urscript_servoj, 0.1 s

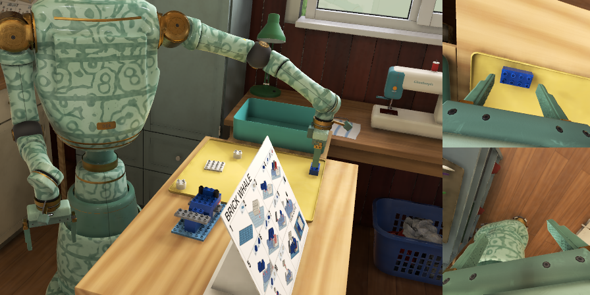R joints 3 -1 -6 96 36 -114 43, 358 -203 713, 0 0 -100, 0 -100 0, 110. L joints 32 75 -45 54 113 -81 46, 342 688 854, 0 0 -100, 77 -63 0, 77. Torso joints 368. Base. Camera 1562 -251 1579, -82 38 -43, 39 92 7
servoj([0.0520, -0.0225, -0.0982, 1.6694, 0.6303, -1.9910, 0.7527]) # right
rq_move(0) # right
servoj([0.5615, 1.3176, -0.7813, 0.9373, 1.9704, -1.4118, 0.8031]) # left
rq_move(77) # left
set_torso([0.368])
set_base([0.000, 0.000, 0.0000])

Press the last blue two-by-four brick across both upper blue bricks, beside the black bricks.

servoj([0.5615, 1.3178, -0.7825, 0.9424, 1.9659, -1.4093, 0.8078]) # left
set_base([0.000, 0.000, -0.0005])
